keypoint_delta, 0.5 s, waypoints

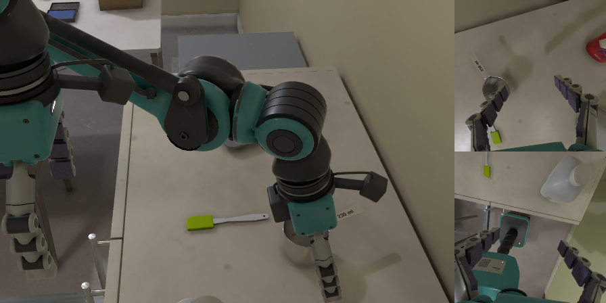R -167 381 340, 0 100 0, 9 0 -100, 116. L 137 576 444, 26 97 2, 8 0 -100, 99. Camera 668, 0 65 76, 100 -1 0

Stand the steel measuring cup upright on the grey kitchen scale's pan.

R500500501500500499500500499 L513500588455505494465507495
